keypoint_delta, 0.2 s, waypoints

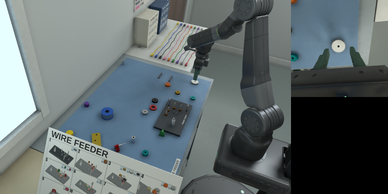R 339 780 1141, 0 100 0, 39 0 92, 51. Base. Camera 1688, 4 64 77, 100 -7 0

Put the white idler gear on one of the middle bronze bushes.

R500508499 B500500500
